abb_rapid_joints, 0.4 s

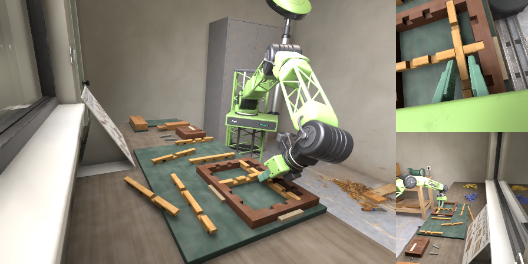R joints -16 65 56 -20 96 -26, 974 171 33, -46 -48 -75, -72 70 0, 25. Torso joints 627. Base. Camera 1617 156 365, -91 -31 -29, -34 94 5
MoveAbsJ [-15.6,65.4,55.8,-19.6,95.8,-25.6], vmax, fine, tool0;
g_MoveTo 24.7;
Set_torso [627.0];
Set_base [0.0,0.0,0.0];

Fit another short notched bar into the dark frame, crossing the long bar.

MoveAbsJ [-15.1,58.5,68.6,-25.5,86.5,-31.3], vmax, fine, tool0;
Set_base [0.1,0.2,0.0];
